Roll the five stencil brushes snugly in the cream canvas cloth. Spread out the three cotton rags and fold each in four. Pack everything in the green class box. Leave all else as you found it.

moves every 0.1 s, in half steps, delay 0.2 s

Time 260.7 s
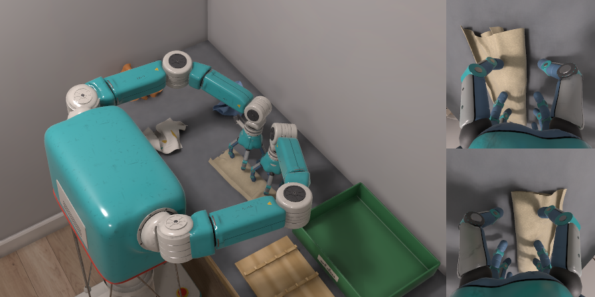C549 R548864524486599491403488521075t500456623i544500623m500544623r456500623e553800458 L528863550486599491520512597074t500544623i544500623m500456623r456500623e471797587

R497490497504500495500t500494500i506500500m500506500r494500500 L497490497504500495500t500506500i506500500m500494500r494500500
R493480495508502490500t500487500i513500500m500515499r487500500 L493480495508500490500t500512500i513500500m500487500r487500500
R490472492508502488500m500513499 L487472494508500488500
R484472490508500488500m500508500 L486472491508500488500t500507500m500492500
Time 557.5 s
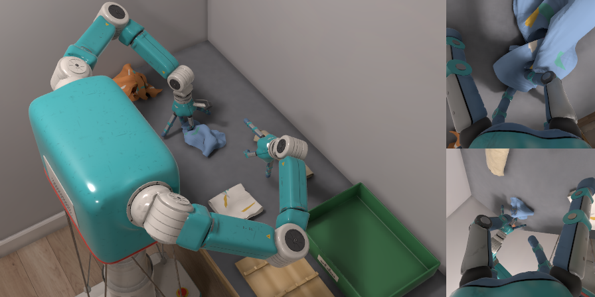C549 R536834534461570560416500445043t500471623i595500610m500528623r408500612e547805432 L476867591505600493554492417019t500516624i596500608m500483623r407500612e417777622

L498502499t500502500m500505500
Lm500505500
L499502497m500505500
Lm500505500
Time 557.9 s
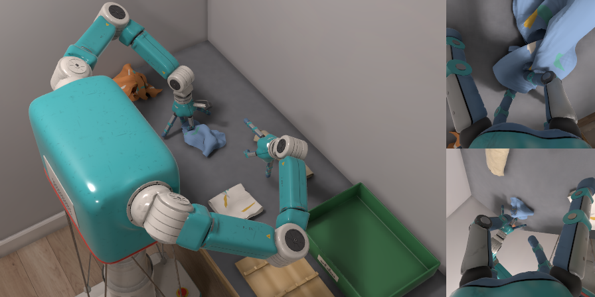C549 R536834534461570560416500445043t500471623i595500610m500528623r408500612e547805432 L476868591505600493555492417013t500515623i596500608m500489623r407500612e417777622

L501500496m500505500
Lm500506502
Lm500506502
L499502496t500499500m500507499
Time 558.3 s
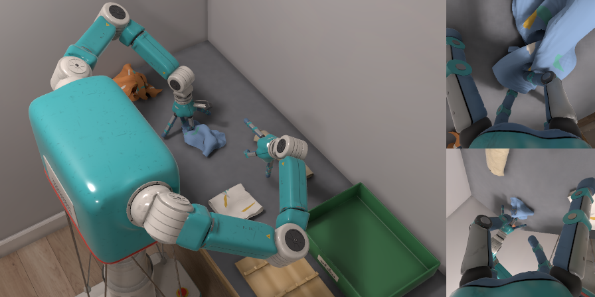C549 R536834534461570560416500445043t500471623i595500610m500528623r408500612e547805432 L476868590505600493555492417005t500514622i596500608m500496623r407500612e418777622

Lt500489495i499500502m500515488r498500498
Lt500481490i497500503m500525478r501500501
Lt500479487i495500504m500529473r503500503
L499500497i495500504r504500503
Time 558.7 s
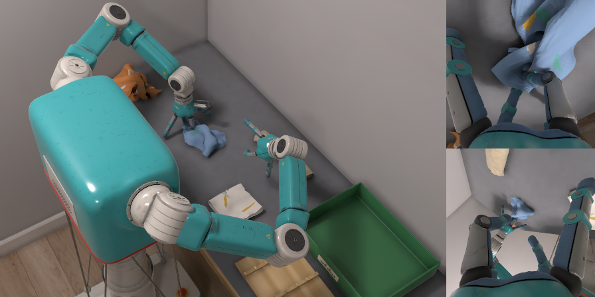C549 R536834534461570560416500445043t500471623i595500610m500528623r408500612e547805432 L476868590505600493555492417000t500514622i596500608m500501624r407500612e418778622

Li495500504r505500503
Li495500504r504500503
Li494500504r505500503
L498492499i494500504r505500503
